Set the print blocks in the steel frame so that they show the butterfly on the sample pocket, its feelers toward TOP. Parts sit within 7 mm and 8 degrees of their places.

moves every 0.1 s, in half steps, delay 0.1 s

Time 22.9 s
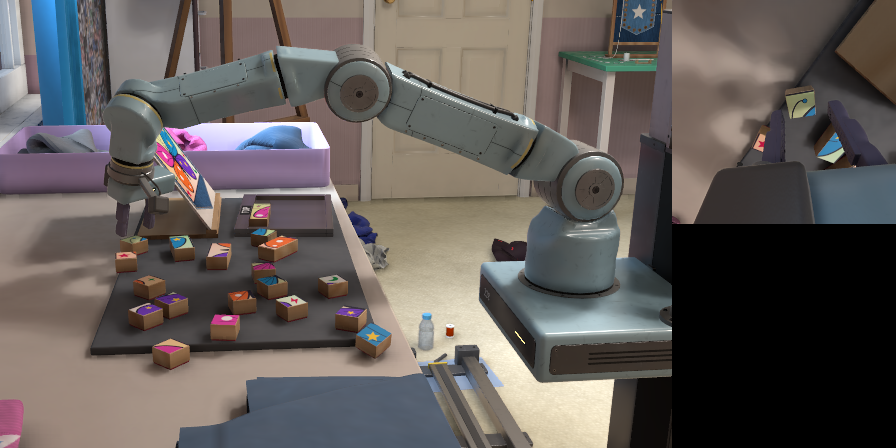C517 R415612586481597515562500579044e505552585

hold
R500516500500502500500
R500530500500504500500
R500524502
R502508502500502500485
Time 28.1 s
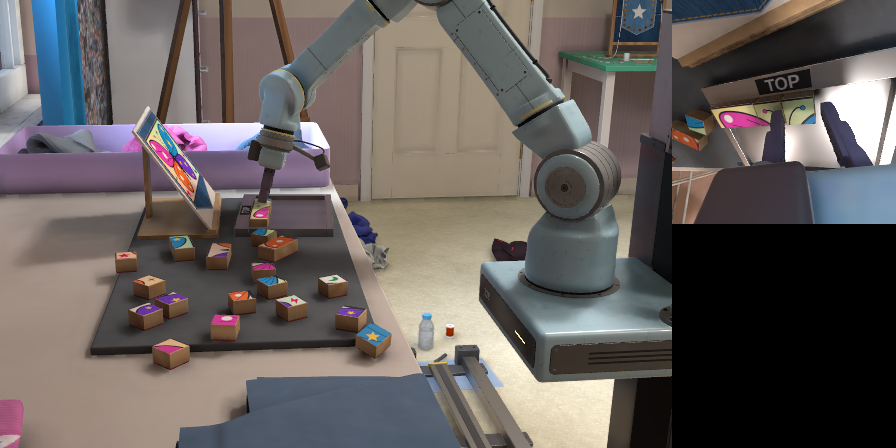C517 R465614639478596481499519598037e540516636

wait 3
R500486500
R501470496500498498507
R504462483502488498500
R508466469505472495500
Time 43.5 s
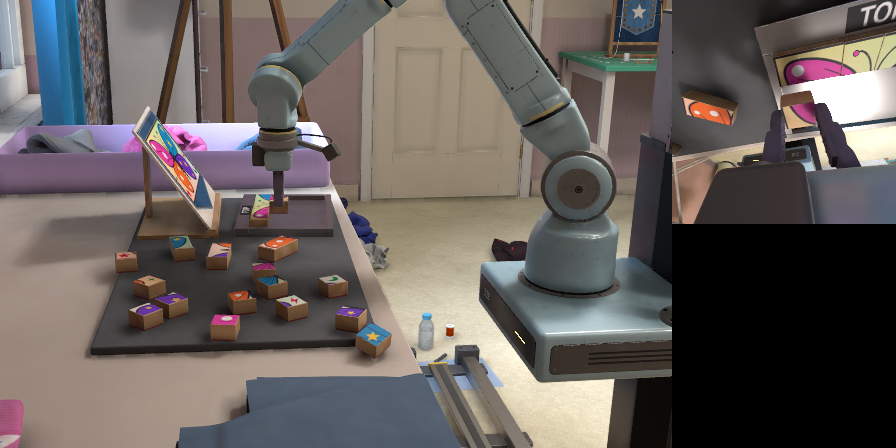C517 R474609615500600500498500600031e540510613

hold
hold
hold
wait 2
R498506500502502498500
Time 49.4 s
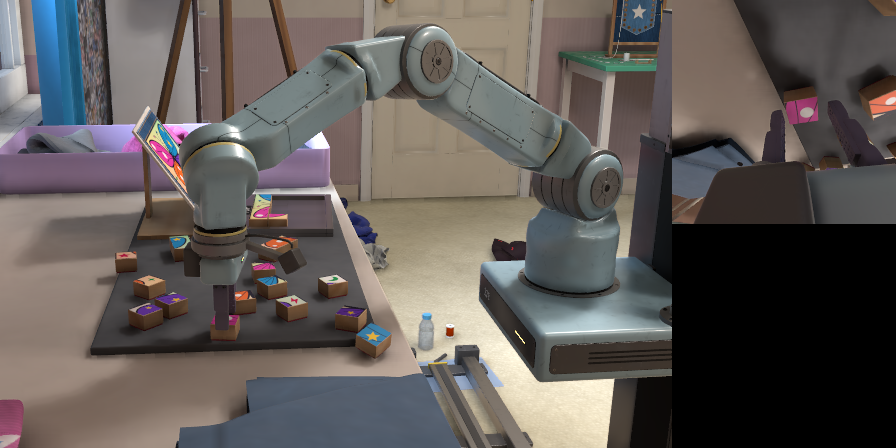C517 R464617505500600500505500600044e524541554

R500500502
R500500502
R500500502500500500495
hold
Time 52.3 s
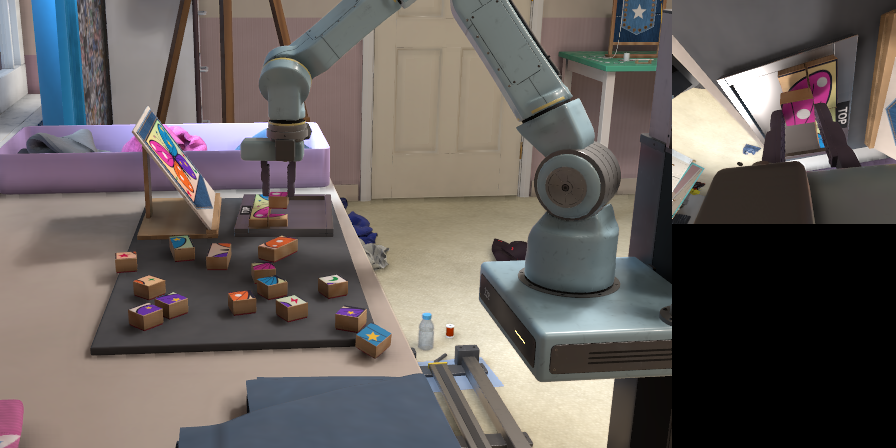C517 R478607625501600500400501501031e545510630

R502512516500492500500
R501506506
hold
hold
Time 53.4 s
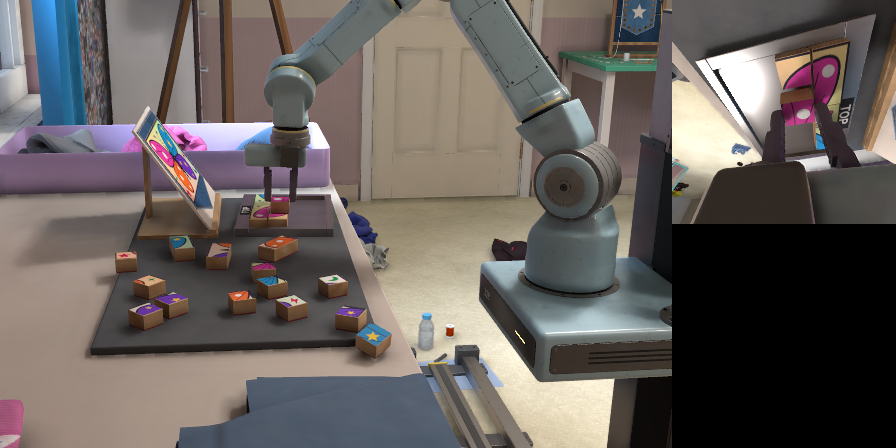C517 R478612627496600499400496498031e545511633

R500520498500500514500
R500516498501500508500
R500510498500500504500
hold
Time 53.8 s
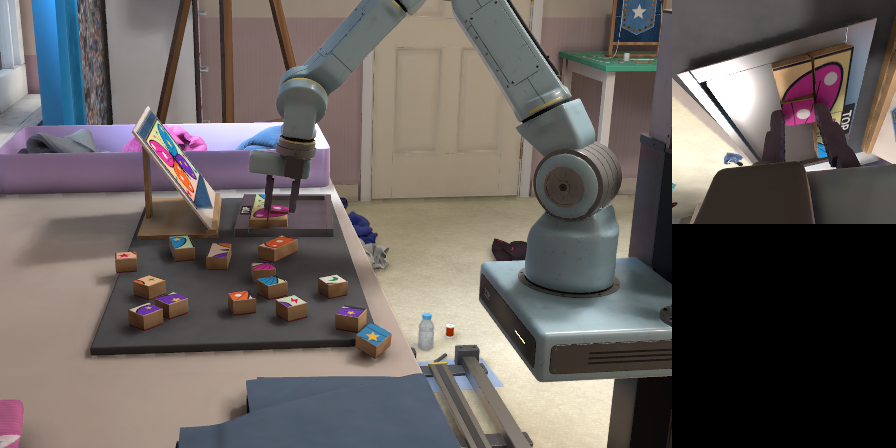C517 R478616627487599499401487498031e545511632

R500500500
hold
R500500500500500500510
R500500500500500500505
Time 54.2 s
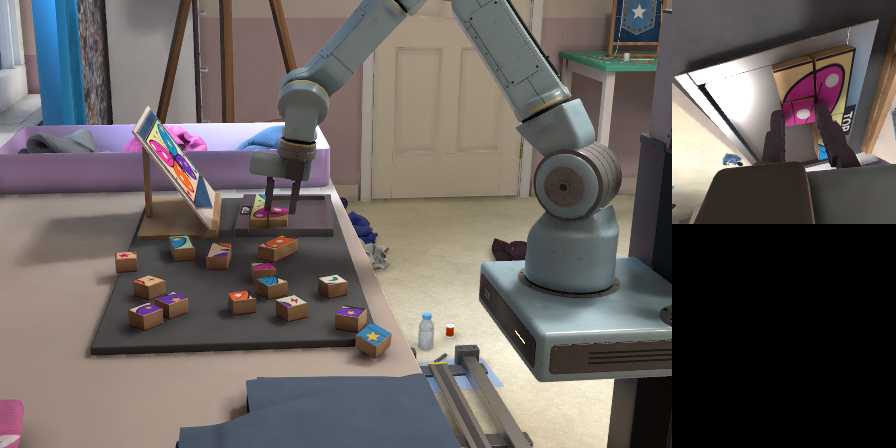C517 R478616627486599499401486498031e545511632

R502500502
hold
hold
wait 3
R500484500
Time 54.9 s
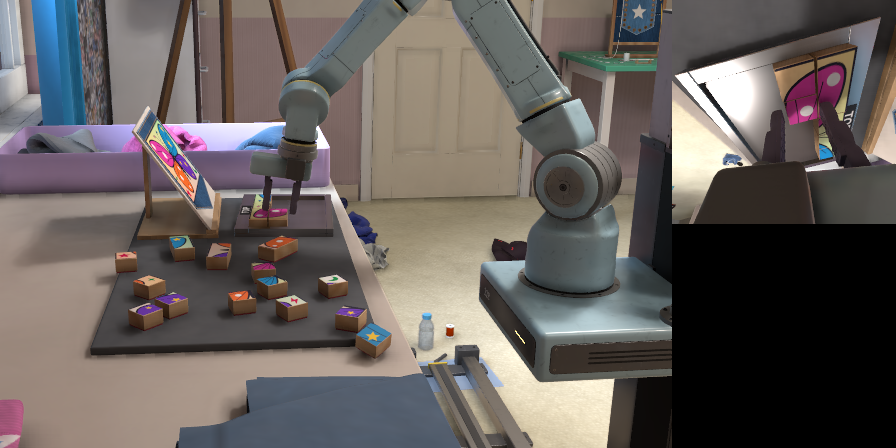C517 R478616627486599499401486498036e545511633

R501470496500500500508
R500462480500498498500
R499466456500496496500
R497472428500494496500
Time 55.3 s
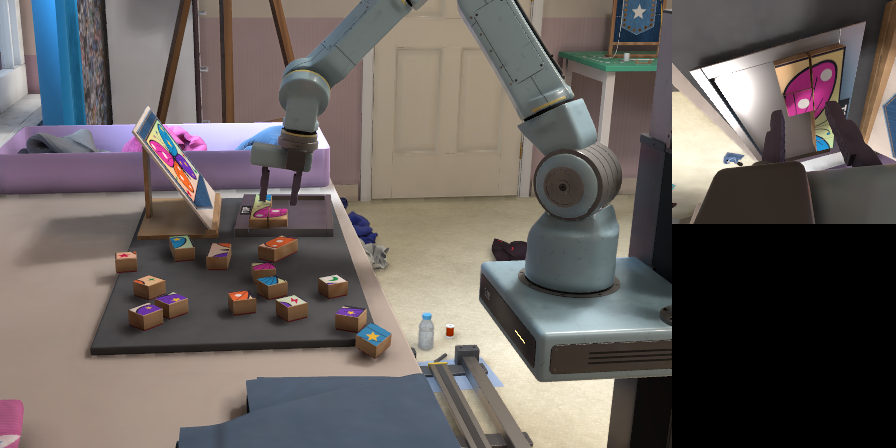C517 R478610624487599499401487497044e548508630

R499480407501492496500
R497490394501490494500
R498494385501490492500
R497500381501490492500
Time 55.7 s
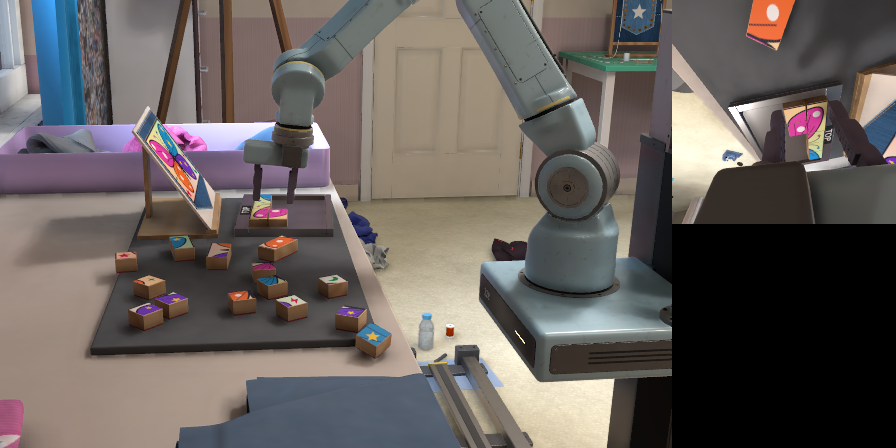C517 R478606604491600499401491491044e545507620

R500506383501490494500
R498510385501490494500
R498512387501490494500
R497516398499490494500
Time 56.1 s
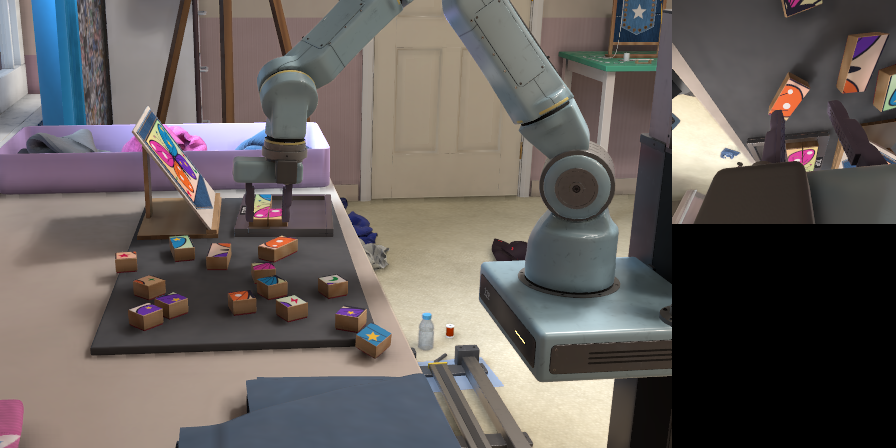C517 R477607579497600500401497483044e537511609

R499518413500492496500
R501522441502494498500
R500522466500496498500
R500516484
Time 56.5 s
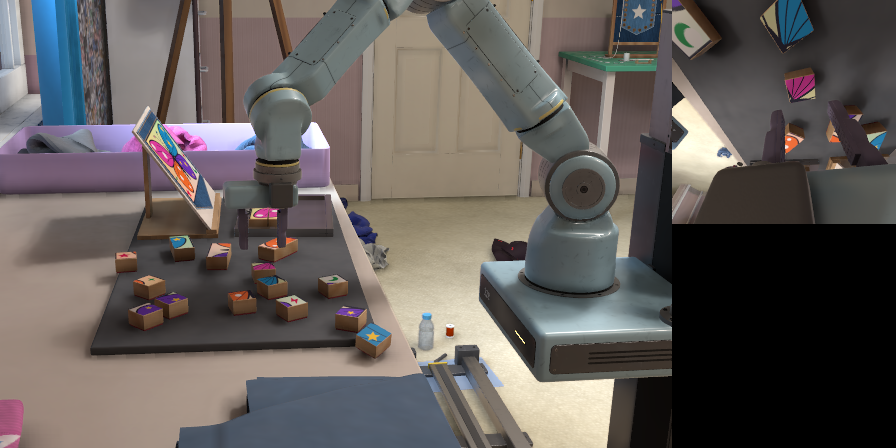C517 R477611562500600500403500478044e531515602

R500508496
hold
hold
hold
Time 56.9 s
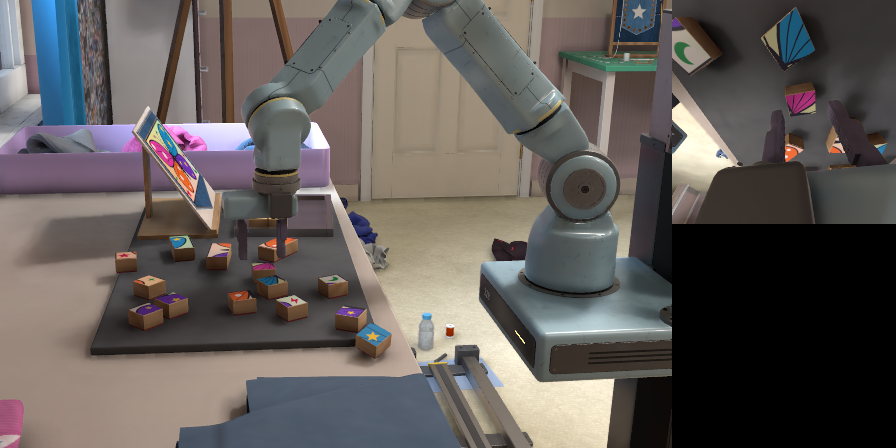C517 R477613561500600500403500477044e531516601

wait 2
R498516502
R496530502500502500500
R496524500
R498510500502500500485
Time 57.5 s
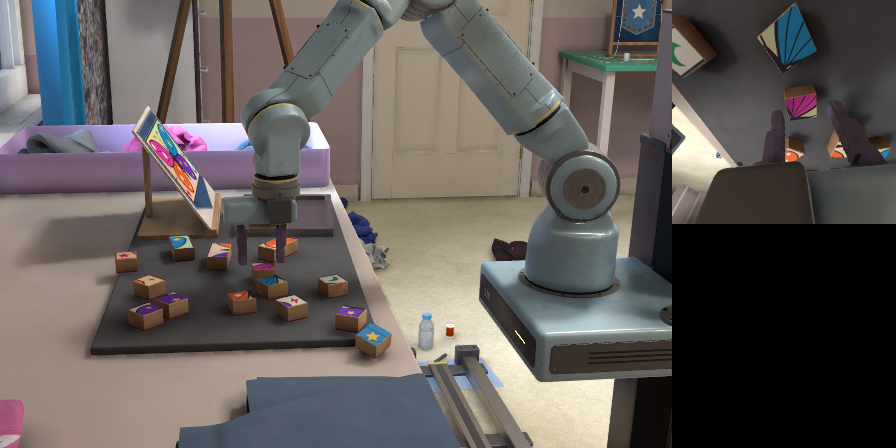C517 R476617561500600500402500478044e528518601

R498502500
R498500500500500500500
R498498500
R498500500500500500495
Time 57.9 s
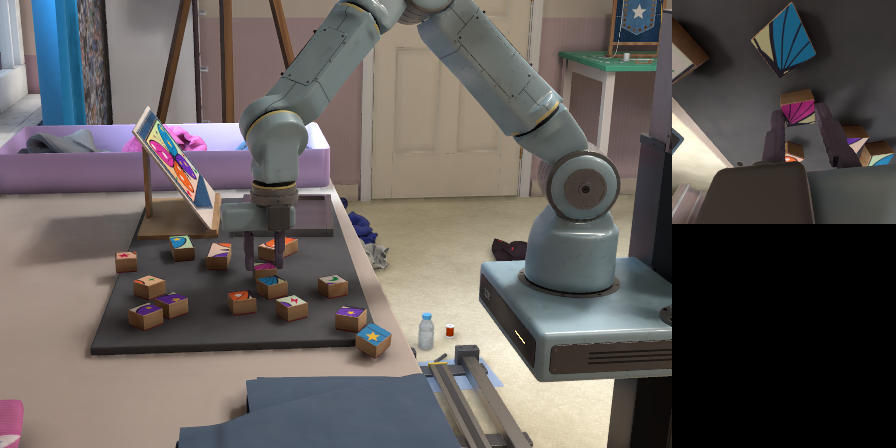C517 R476617561500600500402500478031e528518601

hold
R500500500
R500496500
R500476500
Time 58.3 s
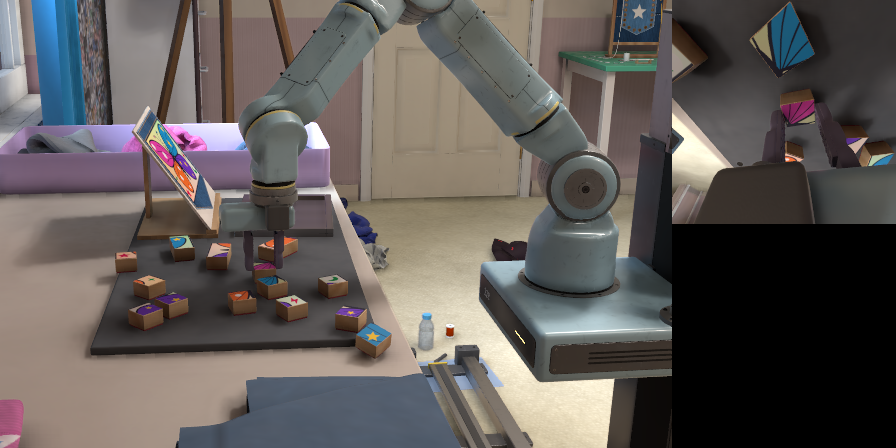C517 R476617561500600500402500478031e528518601

R500456504
R501450524500502500500
R500456548500504500500
R502466578500506500500
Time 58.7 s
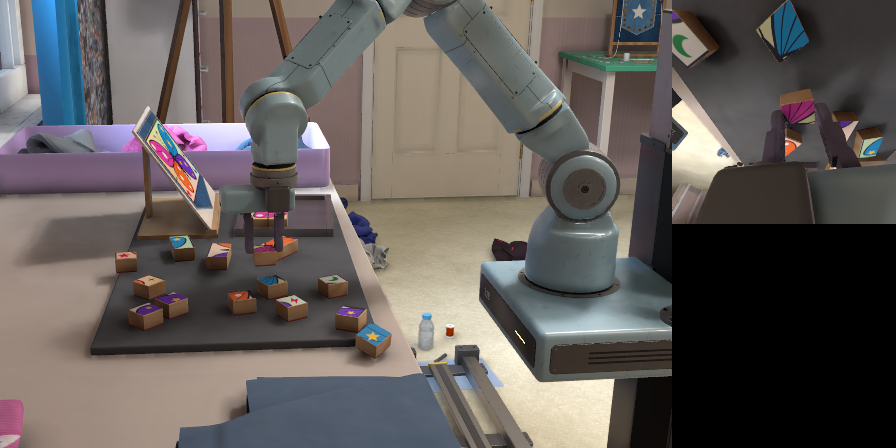C517 R476609565500600500402500479031e534513604

R503476604500508500500
R503484623500510500500e532484563
R504492629500510498500e530488563
R504496632500510498500e527492557
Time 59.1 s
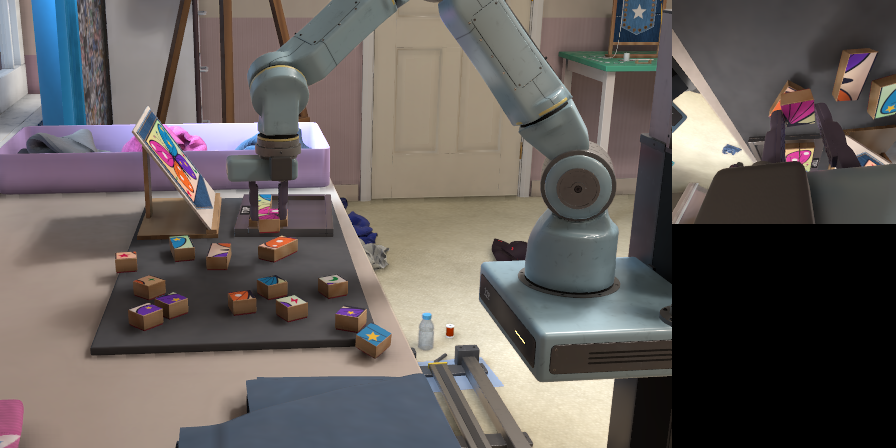C517 R476604588500600500401500485031e541509616

R504500630500510500500
R502504633502510500500
R504508627502508500500
R502512617500508500500
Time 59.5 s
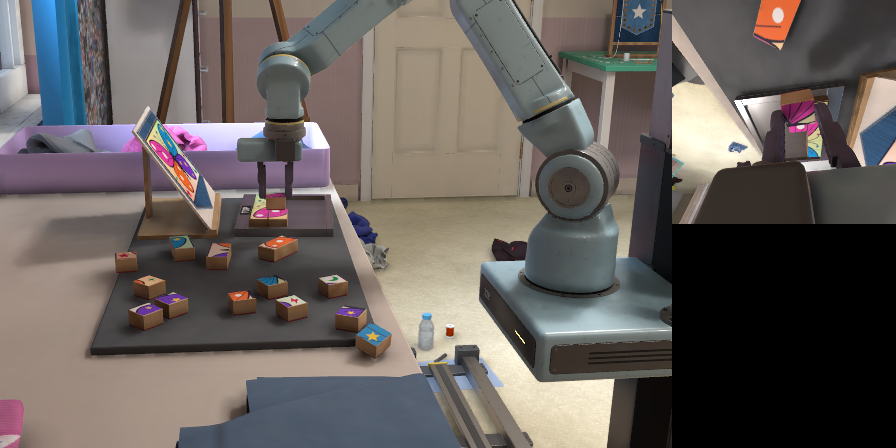C517 R477604616500600500400500492031e545509627

R502516600500508500500
R502520564
R501520538502502500500
R500514518
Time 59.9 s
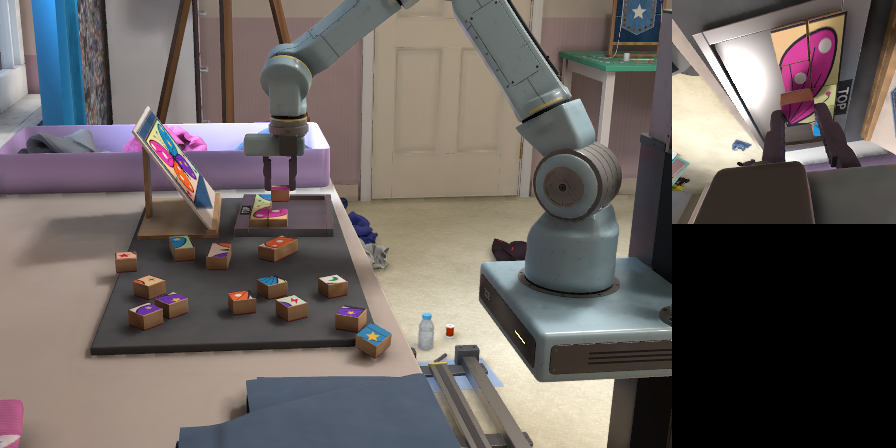C517 R478608634501600500400501497031e545512634

R499508504500502500500
R500502498
hold
hold
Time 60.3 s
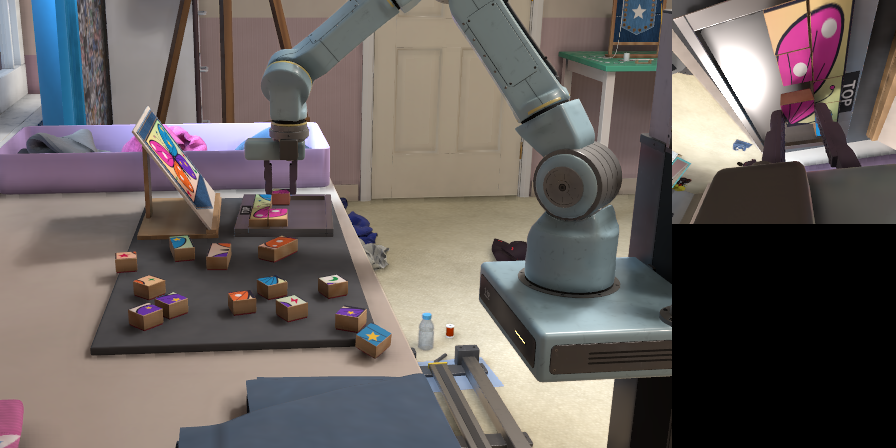C517 R478609636501600500400501498031e545512635

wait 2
R500510500499498506500
R500520498499498512500
R502522498498500518500
R500520498499500522500
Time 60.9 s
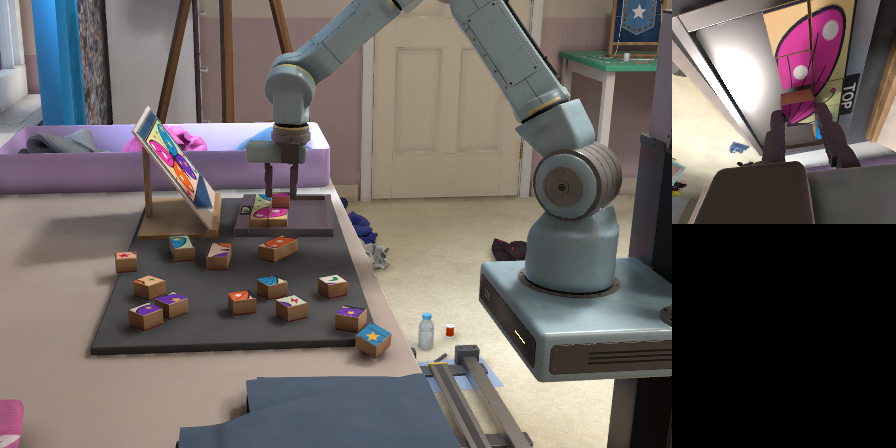C517 R478612635495600500400495497031e546512636

R500518498500500518500
R498518496499500510500
hold
hold
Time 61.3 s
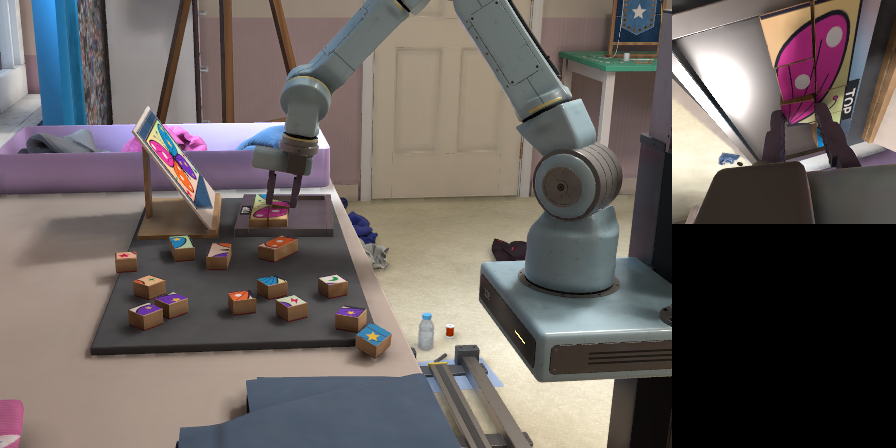C517 R478616635484599499401484497031e547511636

hold
R502500500500500500510
R502502502500500500506
hold
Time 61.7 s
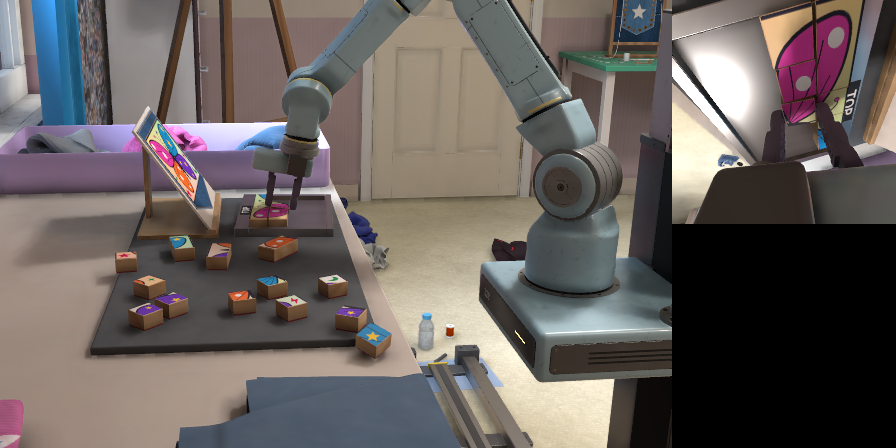C517 R478616635484599499401483497040e547511636

hold
hold
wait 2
R502484500
R501468496500500500507
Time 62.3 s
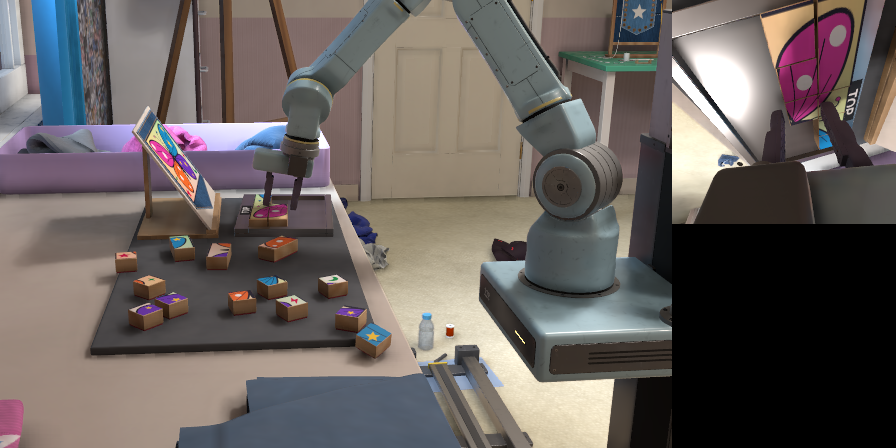C517 R478615635484599499401484497037e547511636

R501462478502496500500
R500466452502490498500
R502472419500484496500
R503480397499482494500
